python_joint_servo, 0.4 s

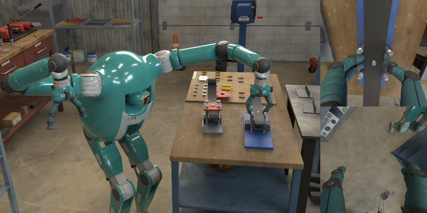R joints 127 133 -70 122 119 -113 -67, 269 -459 232, 0 0 -100, 0 100 0, 126, tips 0 -75 146, 12 74 147, -12 74 147. L joints 119 68 -88 66 -76 91 61, 622 336 103, -2 1 -100, 79 61 -1, 39, tips 0 28 145, 12 -27 146, -12 -28 147. Torso joints 381. Base. Camera 1523 -1088 886, -68 61 -41, 68 73 -4
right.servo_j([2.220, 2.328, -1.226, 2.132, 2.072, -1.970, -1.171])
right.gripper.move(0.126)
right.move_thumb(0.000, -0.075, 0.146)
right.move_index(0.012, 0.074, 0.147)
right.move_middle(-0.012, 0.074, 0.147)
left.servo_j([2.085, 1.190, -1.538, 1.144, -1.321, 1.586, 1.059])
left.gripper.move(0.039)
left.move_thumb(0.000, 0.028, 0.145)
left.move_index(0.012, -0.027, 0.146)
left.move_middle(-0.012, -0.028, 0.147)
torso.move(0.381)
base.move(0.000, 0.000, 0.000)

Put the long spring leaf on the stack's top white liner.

right.servo_j([2.220, 2.330, -1.226, 2.133, 2.072, -1.970, -1.172])
left.servo_j([2.092, 1.189, -1.536, 1.140, -1.321, 1.597, 1.058])
left.gripper.move(0.024)
left.move_thumb(0.000, 0.001, 0.134)
left.move_index(0.012, -0.005, 0.139)
left.move_middle(-0.012, -0.006, 0.140)
